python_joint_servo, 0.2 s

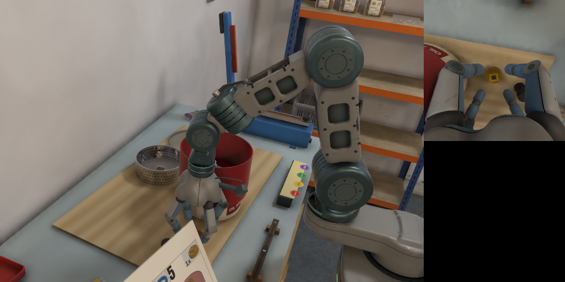R joints -3 -11 9 128 0 42 -36, 515 82 55, 0 0 -100, 65 76 0, 66, tips 0 -42 157, 42 0 157, 0 42 157, -43 0 157. Torso joints 555. Base. Camera 272 756 695, 28 -83 -49, -93 -36 9
arm.servo_j([-0.056, -0.188, 0.159, 2.239, -0.002, 0.739, -0.620])
arm.gripper.move(0.066)
arm.move_thumb(0.000, -0.042, 0.157)
arm.move_index(0.042, 0.000, 0.157)
arm.move_middle(0.000, 0.042, 0.157)
arm.move_ring(-0.043, 0.000, 0.157)
torso.move(0.555)
base.move(0.000, 0.000, 0.000)

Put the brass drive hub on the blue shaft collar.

arm.servo_j([-0.056, -0.188, 0.206, 2.253, -0.002, 0.678, -0.620])
arm.gripper.move(0.056)
arm.move_thumb(0.000, -0.037, 0.157)
arm.move_index(0.037, 0.000, 0.157)
arm.move_middle(0.000, 0.037, 0.157)
arm.move_ring(-0.038, 0.000, 0.157)
